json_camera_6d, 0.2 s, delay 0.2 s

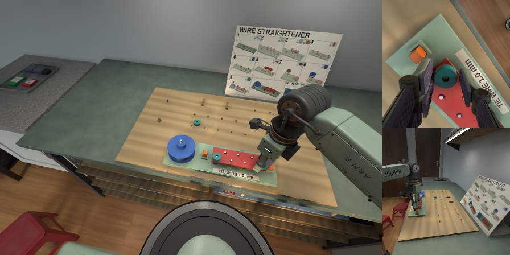R 220 111 525, 0 63 78, -77 49 -40, 33. Base. Camera 1316, 0 -63 -77
{"arm": {"position": [0.220, 0.111, 0.525], "rotation": [0.634, 0.601, -0.487, -0.773, 0.490, -0.402], "gripper": 0.033}, "base": [0.000, 0.000, 0.000]}

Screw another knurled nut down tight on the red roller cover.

{"arm": {"position": [0.220, 0.112, 0.525], "rotation": [0.996, -0.066, 0.056, 0.086, 0.772, -0.630], "gripper": 0.033}, "base": [0.000, 0.000, 0.000]}
